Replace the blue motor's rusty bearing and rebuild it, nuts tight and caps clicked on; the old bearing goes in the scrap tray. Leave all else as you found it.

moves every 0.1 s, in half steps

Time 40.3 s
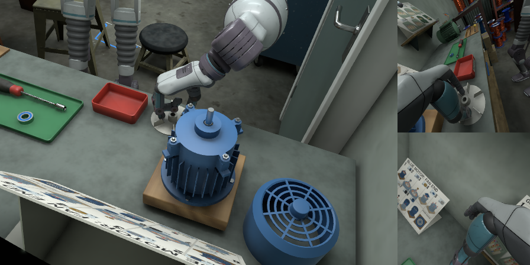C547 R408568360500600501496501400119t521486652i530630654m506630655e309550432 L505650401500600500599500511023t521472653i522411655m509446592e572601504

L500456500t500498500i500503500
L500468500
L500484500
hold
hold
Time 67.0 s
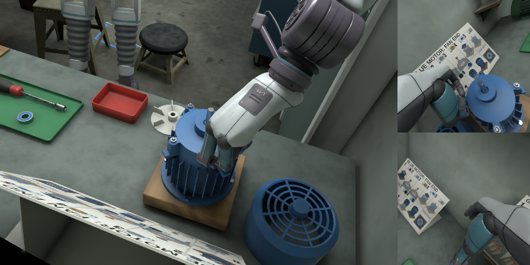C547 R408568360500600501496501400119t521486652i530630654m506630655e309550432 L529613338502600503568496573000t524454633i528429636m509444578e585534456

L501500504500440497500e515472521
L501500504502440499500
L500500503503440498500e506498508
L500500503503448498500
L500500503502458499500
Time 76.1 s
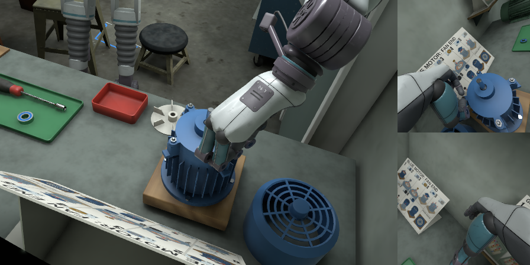C547 R408568360500600501496501400119t521486652i530630654m506630655e309550432 L529612339501600500583499556002t524458633i527426636m508446593e584537455

L500500500500578507500
L500500497500586507500
L498504497503596508500e417520405
L498502497503606508500
L495500496504600505500
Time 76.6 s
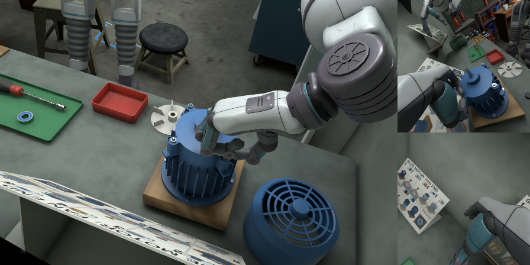C547 R408568360500600501496501400119t521486652i530630654m506630655e309551432 L529613338494600500597506475002t524458633i527425636m509446593e566542435

L494502499504586502500e390496409
L497504502504566499500
L498502501505548496500
L500504503505526496500
L500502500
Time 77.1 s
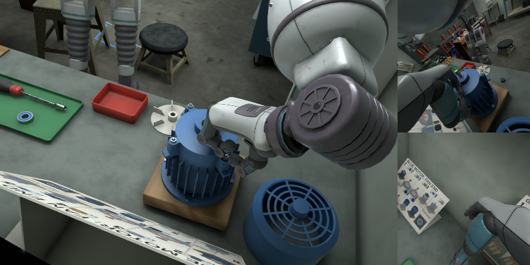C547 R408568360500600501496501400119t521486652i530630654m506630655e309550432 L528613338493600505570509429001t524458633i527427635m509446593e546542420

hold
hold
Lt500499500i500501500
Lt500496500i500505500
hold
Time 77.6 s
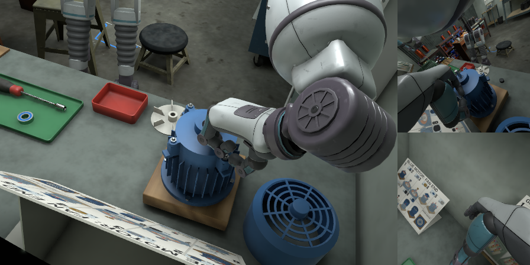C547 R408568360500600501496501400119t521486652i530630654m506630655e309550432 L528614338494600506570509429000t524457633i527428635m509446593e545542420

Lt500496500i501505500
Lt500500501i500499499
L502502499t500498499i500503498m500500499
Lt501495497i501506497m500500496
Lt501493496i502509496
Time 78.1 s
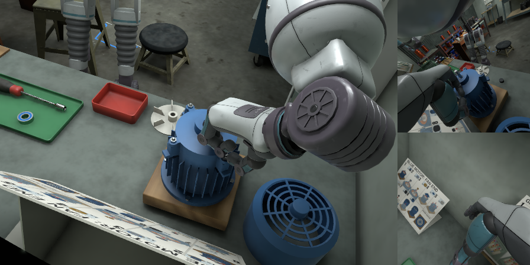C547 R408568360500600501496501400119t521486652i530630654m506630655e309550432 L528614339494600506570508429000t524454633i527429635m509445591e546542420

Lm500500496
Lm500500496
Lm500500496
L502502499500494500500m500500496
L502502499500484500500m500500496
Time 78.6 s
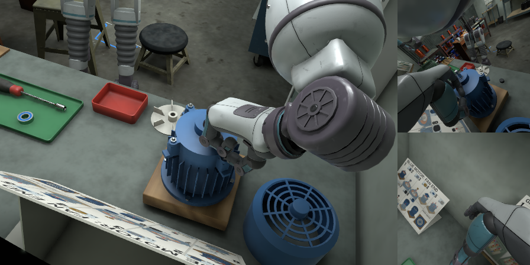C547 R408568360500600501496501400119t521486652i530630654m506630655e309550432 L528614339494600506571508430000t524454633i528429635m509445585e546542420

L502502499499452498500
L504502499496418495500m500500496e604502576
L506502501496398495500
L506500501496390495500e622490612
L504500502498396497500m500499498
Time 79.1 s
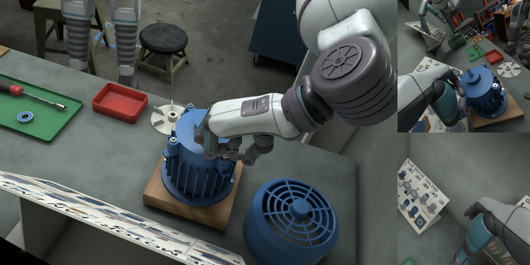C547 R408568360500600501496501400119t521486652i530630654m506630655e309550432 L528614338498600501600502495000t524454633i528429635m509445580e570541439

L504500502498406497500
L503500500499414496500e560474573
L501500502500424497500
L501500502502434499500
L501500502502440499500
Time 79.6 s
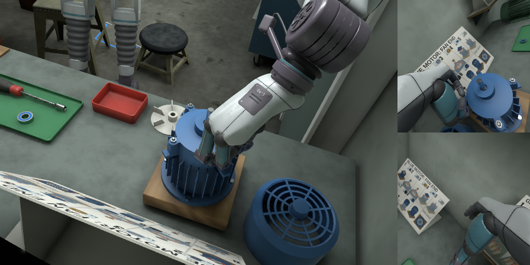C547 R408568360500600501496501400119t521486652i530630654m506630655e309550432 L528613338502600503575497566000t524454633i528430635m509444578e584535456

L502500503500440497500e518472524
L502500503500438497500
L502500503503440498500
L502500503503444498500e505508506
L500502503502452499500
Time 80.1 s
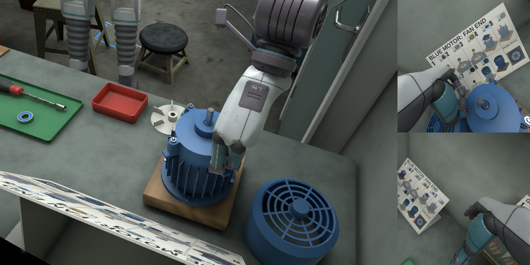C547 R408568360500600501496501400119t521486652i530630654m506630655e309550432 L529613339502600507530493595000t524454633i528429636m509444578e587532459

L500500503500466500500
hold
hold
hold
Lt501496498i500505497
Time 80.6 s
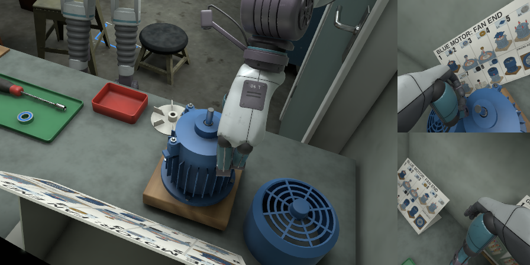C547 R408568360500600501496501400119t521486652i530630654m506630655e309550432 L529613339501600507516493599000t524454633i528429636m509444578e587532459

Lt500499500i500501500
Lt500501500i500499500
hold
L501502502t500502500i500499500
Lt500502500i500499500
Lt500502500i500497500
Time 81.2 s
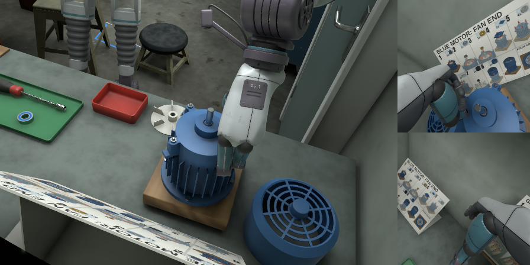C547 R408568360500600501496501400119t521486652i530630654m506630655e309550432 L529613339501600507516493599000t524456633i527428636m509444578e587532459

Lt500502500
Lm500500501
Lm500501507
L500500500500502500500
L500500500500508500500i499501499m500500507
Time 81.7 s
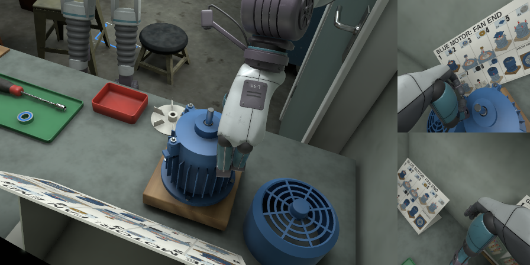C547 R408568360500600501496501400119t521486652i530630654m506630655e309550432 L529613339501600507516493598002t524457633i527425636m509445584e587532459

L500498500500522500500m500500507e500492500
L500496500497542500500m500500507
L500492497497556502500m500501505
L502496499498562504500m500500502
L500496497496562505500m500500501e492506489
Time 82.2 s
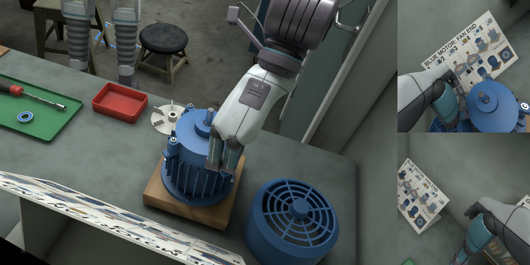C547 R408568360500600501496501400119t521486652i530630654m506630655e309550432 L529612339503600504553495584001t524458633i527426635m509446592e587533459

L499500498496560505500
L499498498496560505500e482514476
L500502500499564506500
L500500497497570507500
L500502497500578507500e452524441
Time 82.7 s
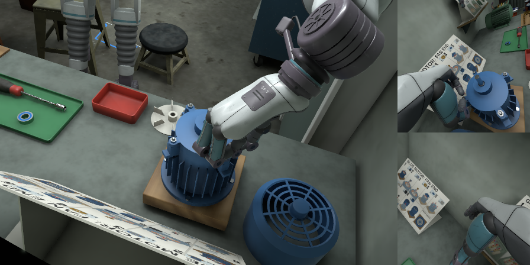C547 R408568360500600501496501400119t521486652i530630654m506630655e309550432 L529612338500600499592501540001t524458633i527426635m509446592e581537452

L499504498500586507500
L498502497502598506500
L496502498504604505500e389510390
L494502499505596504500
L497502500506582501500
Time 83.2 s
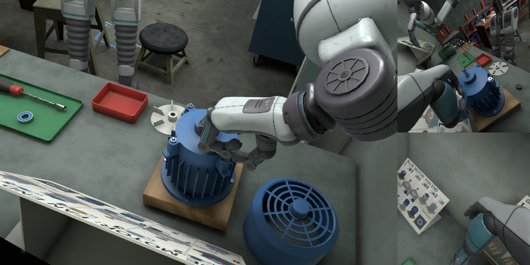C547 R408568360500600501496501400119t521486652i530630654m506630655e309550432 L528613338492600501589507455001t524458633i527426635m509446592e559541429

L498504501506562498500
L498502501505540496500
L501502502503518498500
L501502502503506498500
hold
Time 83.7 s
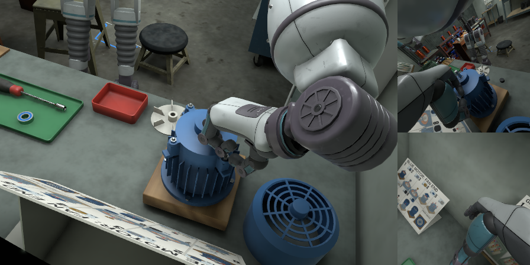C547 R408568360500600501496501400119t521486652i530630654m506630655e309550432 L528613338493600506570509429001t524458633i527426635m509446592e546542420

L500502500500500497500
Lt500498500i500502500
Lt500495500i500504500
hold
Lt500496500i500501500
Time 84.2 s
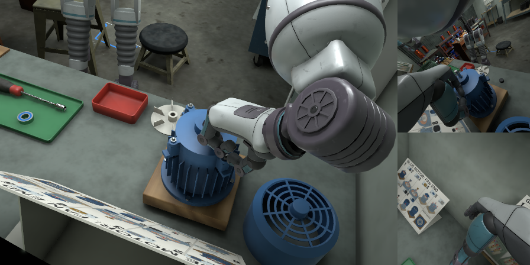C547 R408568360500600501496501400119t521486652i530630654m506630655e309550432 L528614338494600506570509429000t524454633i527428635m509446592e545542420

Lt500501500
Lt501498498i501503498m500500499
Lt501495497i501506497m500501496
Lt501496498
Lt501495498m500500496
Lt501496498i501505498m500500496
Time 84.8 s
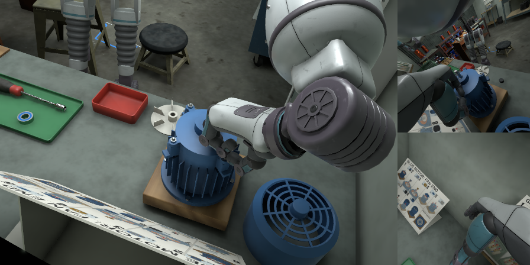C547 R408568360500600501496501400119t521486652i530630654m506630655e309550432 L528614338494600506570509429000t524454633i527429635m509446588e546542420

L500500500500498500500t501497499i501504499m500500496
L500500500500492500500m500500496
L502500499499476498500m500500496e530494518
L503502500498442497500
L503502500498410497500t500496498i500504498m500499497
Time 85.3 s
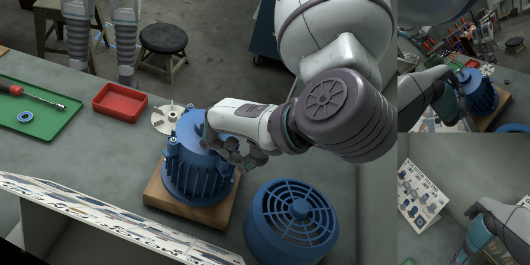C547 R408568360500600501496501400119t521486652i530630654m506630655e309550432 L528613338495600504584506445000t524454633i528429635m509446582e553541425

L506502501498394497500i500505497e623496606
L504500502496392495500t501494497i501506497m500499498
L502500503496400495500i502508496m500499498
L501500502498408497500t501494497e574476585
L501500502500418497500
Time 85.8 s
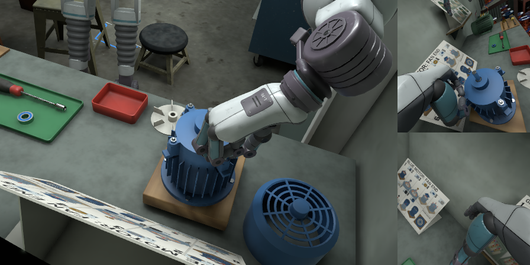C547 R408568360500600501496501400119t521486652i530630654m506630655e309550432 L529613338501600501594499535000t524453633i528429635m509444579e579538449

L500500503500428497500
L500500503500436497500
L500500503500440497500
L500500503500440497500e515472521
L500500503502440499500
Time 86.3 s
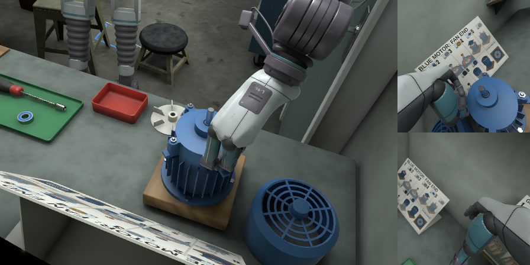C547 R408568360500600501496501400119t521486652i530630654m506630655e309550432 L529613339502600504556495583000t524453633i528429636m509444579e586531458

L500500503503440498500e507496510
L500500503503446498500
L500500503500456497500
L498500501500474497500
L498500501500490500500
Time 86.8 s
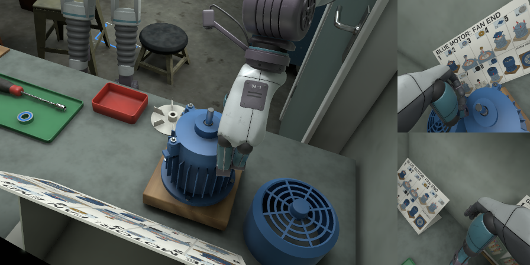C547 R408568360500600501496501400119t521486652i530630654m506630655e309550432 L529613339501600507516493598000t524453633i528429636m509444579e587530459

L498500501500498500500
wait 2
Lt500497499i500503498
Lt500501500i500499500
hold
Li500499500
Lt500502500i500499500
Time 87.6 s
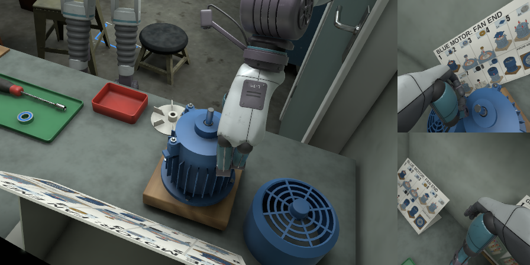C547 R408568360500600501496501400119t521486652i530630654m506630655e309550432 L529613339501600507515493599000t524454633i528428636m509444579e587530459

Lt500503500i500498500
Lm500501506
Li499499500m500500507
L500500500500504500500m500500507
L500500500500512500500m500500507
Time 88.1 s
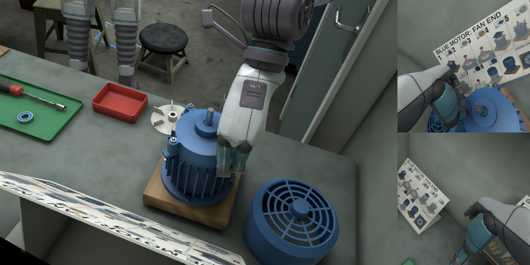C547 R408568360500600501496501400119t521486652i530630654m506630655e309550432 L529613339501600507518493598001t524457633i527426636m509445586e587530459

L500498500498528501500t500501501m500501506
L500496500497548502500m500501505
L502494499497558502500m500500503
L502494499495560504500
L502498499496562505500
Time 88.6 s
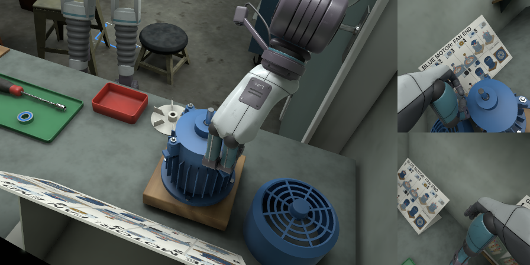C547 R408568360500600501496501400119t521486652i530630654m506630655e309550432 L529612339503600503561496580002t524458634i527426636m509446592e587532459

L500500497496562505500
L499502498496560505500
L500502500499566506500
L499500498500576507500
L500500497500582507500
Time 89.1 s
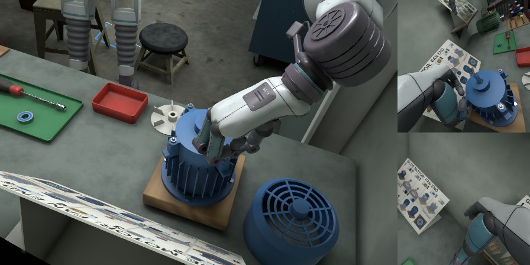C547 R408568360500600501496500400119t521486652i530630654m506630655e309550432 L529612338498600499596502527002t524458634i527426636m509445593e580539451

L499502498500592507500e425520413
L498502497502604506500
L496500498504602505500
L494506499507592503500e384498401
L497506500506572501500
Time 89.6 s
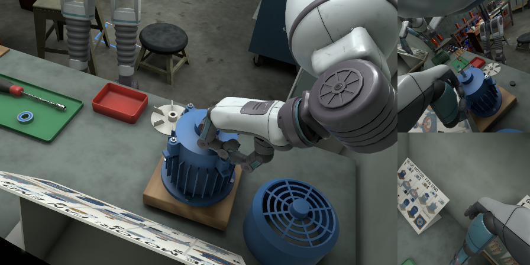C547 R408568360500600501496501400119t521486652i530630654m506630655e309550432 L528613338492600503582508443002t524458634i527426636m509445593e556543427

L499502498503552498500
L501502502504532495500
hold
hold
L500502500502500499500
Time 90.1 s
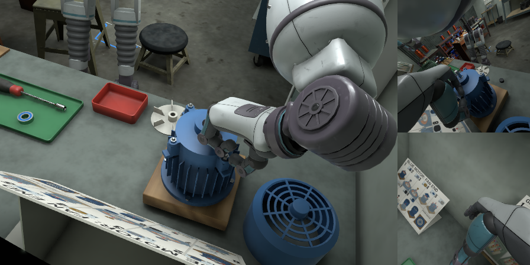C547 R408568360500600501496501400119t521486652i530630654m506630655e309550432 L528613338494600506570509429002t524458634i527426635m509445593e546543420

hold
Lt500499500
Lt500496500i500504500
Lt500495500i500505500
Lt500495500i501505500
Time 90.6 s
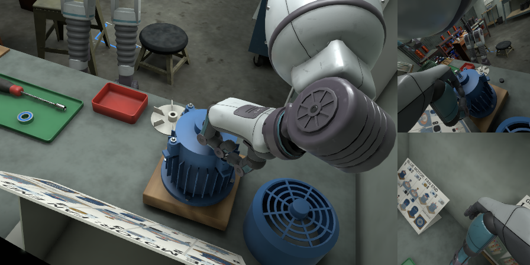C547 R408568360500600501496501400119t521486652i530630654m506630655e309550432 L528613338494600506570509429000t524454634i527429636m509445593e546543420

Lt500496500i500500499
Lt501499498i501503498
Lt501498497i501504497m500500498
Lt501497498i501506498m500501496
hold
L503500500500496500500t501496498m500500496
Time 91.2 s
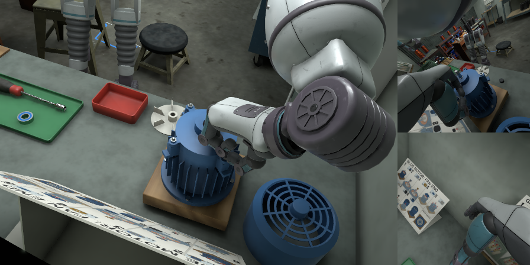C547 R408568360500600501496501400119t521486652i530630654m506630655e309550432 L528613338494600506570509429000t524454633i527429636m509446589e546543420

L502502499500490500500t501495497i501506497m500500496
L502502499499462498500t501494497m500500496
L503502500498426497500i501507496m500500496e592502567
L506502501496402495500
L507502503496392495500t501493497i502508496m500499497
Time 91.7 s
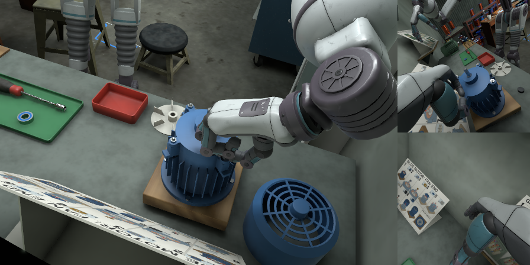C547 R408568360500600501496501400119t521486652i530630654m506630655e309550432 L528613338497600502598504479000t524454633i527429636m509446583e562543432

L504500502496394495500e608488609
L502500503499404496500t501493497i502509496m500499497
L502500503499412496500e566468578
L502500503499420496500
L501500504499430498500e537468545
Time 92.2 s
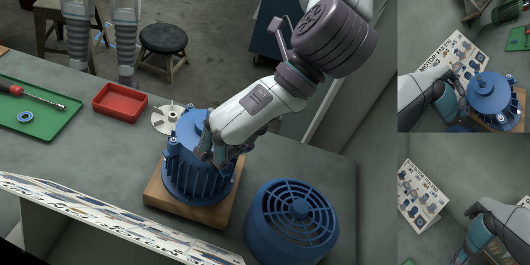C547 R408568360500600501496501400119t521486652i530630654m506630655e309550432 L529613338502600502581497558000t525453633i528429636m509445580e582537453

L500502503500438500500
L500502503502440499500
L500500503502440496500m500500499
L500502503502440496500
L500502503502442499500e505506511
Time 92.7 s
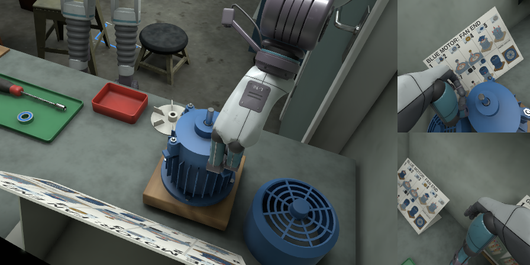C547 R408568360500600501496501400119t521486652i530630654m506630655e309550432 L529613339502600506537494593000t524454633i528429636m509445579e587531459

L498502504502450499500e503520508
L500500503502462499500
L500500503502480499500
hold
hold
Li501509495
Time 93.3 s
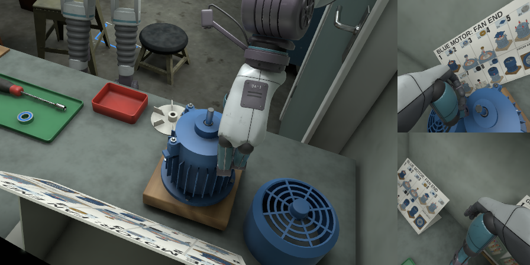C547 R408568360500600501496501400119t521486652i530630654m506630655e309550432 L529613339501600507515493599000t525453633i528429636m509445579e587533459

Lt500497499i500504498
Lt500501500i501500500
Li500499500
hold
L498502501t500502500i500499500
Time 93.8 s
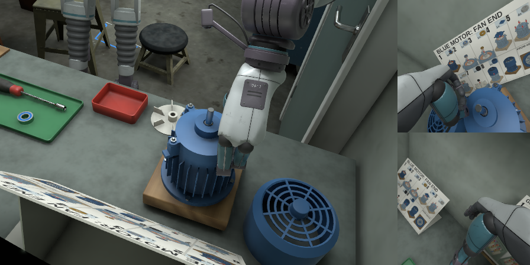C547 R408568360500600501496501400119t521486652i530630654m506630655e309550432 L529613339501600507516493599000t524454633i528428636m509445579e587533459

Lt500502500i500498500
Lt500503500i500497500
Li500497500
Li499499499m500501504
Lm500501508
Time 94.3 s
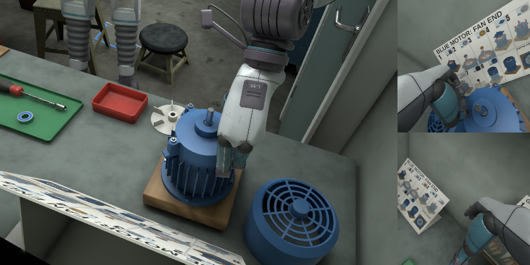C547 R408568360500600501496501400119t521486652i530630654m506630655e309550432 L529613339501600507516493598002t524457633i528424636m509445580e587533459

L500500500498504501500m500502509
L500500500498510501500i500501500m500500508
L500498500497526500500m500500506e501492502
L500496500497546500500
L500492497497558502500
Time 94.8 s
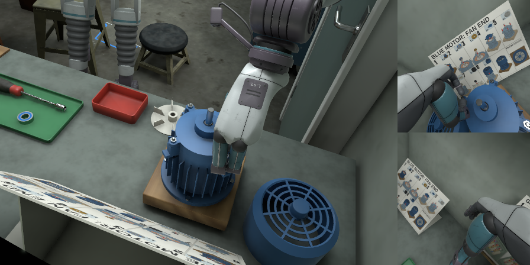C547 R408568360500600500496500400119t521486652i530630654m506630655e309550432 L529612339503600505535494594001t524458633i527426636m509446592e587532460

L502498499498562504500
L500498497496562505500m500499501e490506483
L499500498496562505500
L499500498496562505500
L500502500499566506500e471522464
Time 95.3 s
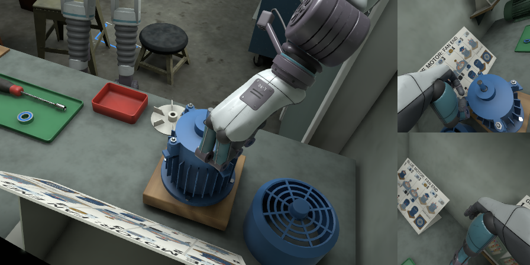C547 R408568360500600501496501400119t521486652i530630654m506630655e309550432 L529612339502600500581499559001t524458633i527426636m509445593e584536456

L500500500500574507500
L500500497500580507500
L499504498500590507500e428522417
L498504497503602508500
L498502497505602506500
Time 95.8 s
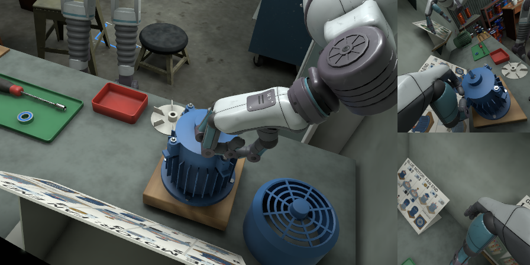C547 R408568360500600500496500400119t521486652i530630654m506630655e309550432 L529612338494600499598506483002t524458633i527426636m509445593e568542438

L494506499505592504500e387500401
L496504501504576499500
L498502501505556496500
L500502503505534496500
hold
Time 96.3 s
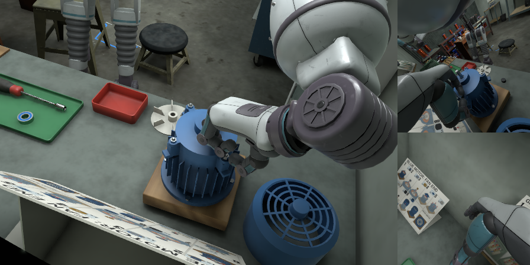C547 R408568360500600501496501400119t521486652i530630654m506630655e309550432 L528613338492600505570509430001t524458633i527426636m509445593e547542420

hold
L503502500500500497500
hold
Lt500497500i500503500
Lt500495500i500505500
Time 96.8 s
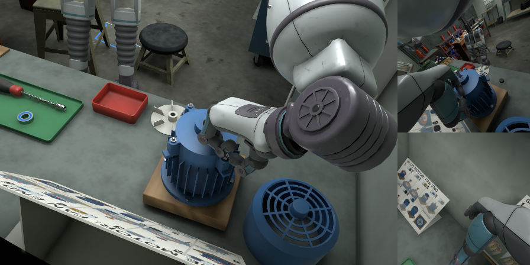C547 R408568360500600501496501400119t521486652i530630654m506630655e309550432 L528613338494600506570509429000t524456633i527428636m509445593e546542420

Li500505500
L500500500t500496500i500500499
Lt500500499i500502499
Lt500497497i501505497m500500498
Lt501494496i502508496m500501496
hold
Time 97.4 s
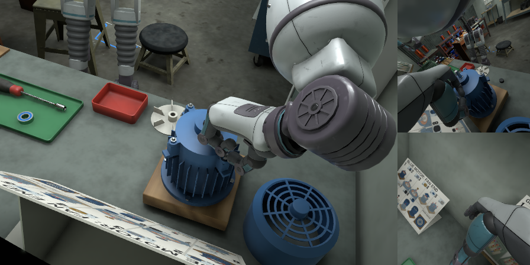C547 R408568360500600501496501400119t521486652i530630654m506630655e309550432 L528613339494600506570508429000t524454633i527429635m509446590e546542420

Lt501494497i501507497m500500496
Lt500497498i500504498m500500496
L502502499500496500500m500500496
L502500499500490500500t501496498i501505498m500500496
L502502499499468498500t501495498i501506497m500500496
